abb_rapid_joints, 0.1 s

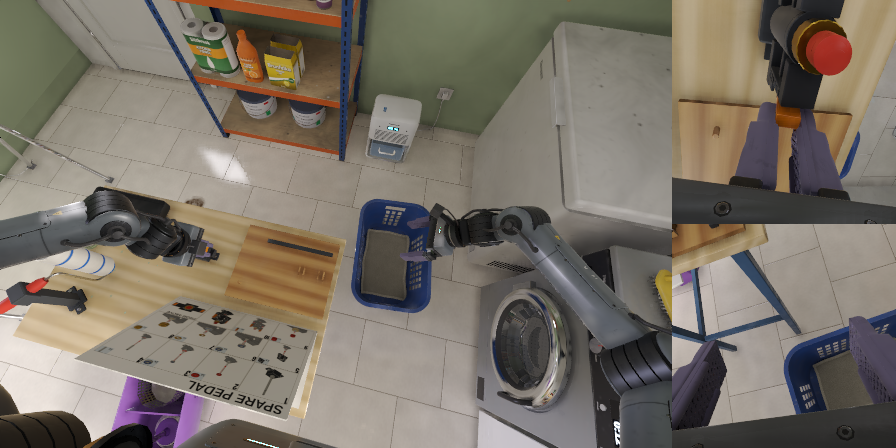R joints 50 40 -72 75 -57 12 -149, 498 -136 94, -3 65 -76, 99 -8 -11, 94. L joints 82 82 -118 121 -49 -24 30, 335 404 127, 17 0 -99, 99 -1 17, 15. Torso joints 538. Base. Camera 214 13 845, 35 8 -93, 23 -97 0
T_ROB_R: MoveAbsJ [50.4,39.6,-71.9,75.0,-57.0,11.9,-148.7], vmax, fine, tool0;
T_ROB_R: g_MoveTo 94.0;
T_ROB_L: MoveAbsJ [81.6,82.2,-117.6,120.5,-49.5,-23.5,29.8], vmax, fine, tool0;
T_ROB_L: g_MoveTo 14.8;
Set_torso [538.1];
Set_base [0.0,0.0,0.0];

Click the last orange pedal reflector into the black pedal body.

T_ROB_L: MoveAbsJ [81.3,82.5,-117.7,120.7,-49.2,-23.7,29.6], vmax, fine, tool0;
T_ROB_L: g_MoveTo 6.8;
